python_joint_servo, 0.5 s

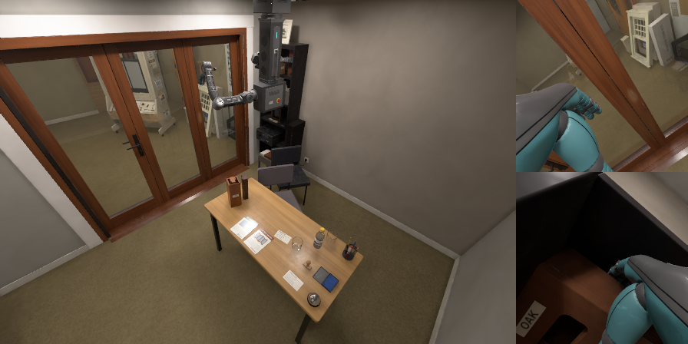R joints 63 24 22 94 92 81 -71, 358 -724 1008, 21 -98 -3, -98 -21 0, 96, tips 15 -22 118, 21 116 118, 4 117 120, -12 117 116. L joints -5 87 57 105 92 -105 13, 375 514 884, 0 0 -100, -100 0 0, 96, tips 15 12 123, 21 -106 124, 4 -106 125, -13 -107 122. Torso joints 753. Base. Camera -1606 1495 1465, 60 -51 -62, -64 -77 1
right.servo_j([1.092, 0.410, 0.385, 1.647, 1.612, 1.409, -1.238])
right.gripper.move(0.096)
right.move_thumb(0.015, -0.022, 0.118)
right.move_index(0.021, 0.116, 0.118)
right.move_middle(0.004, 0.117, 0.120)
right.move_ring(-0.012, 0.117, 0.116)
left.servo_j([-0.089, 1.512, 0.999, 1.834, 1.597, -1.837, 0.220])
left.gripper.move(0.096)
left.move_thumb(0.015, 0.012, 0.123)
left.move_index(0.021, -0.106, 0.124)
left.move_middle(0.004, -0.106, 0.125)
left.move_ring(-0.013, -0.107, 0.122)
torso.move(0.753)
base.move(0.000, 0.000, 0.000)

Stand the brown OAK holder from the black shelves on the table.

right.servo_j([1.090, 0.409, 0.393, 1.657, 1.631, 1.395, -1.250])
right.move_index(0.021, 0.116, 0.119)
